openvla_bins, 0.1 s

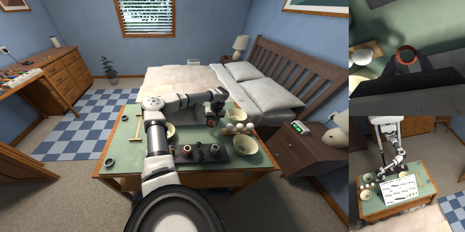R 240 47 759, 0 71 71, -100 1 0, 53. Base. Head 0 45. Camera 660, 0 -71 -71

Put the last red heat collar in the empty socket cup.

127 132 108 128 128 128 100 128 128 128 128 128
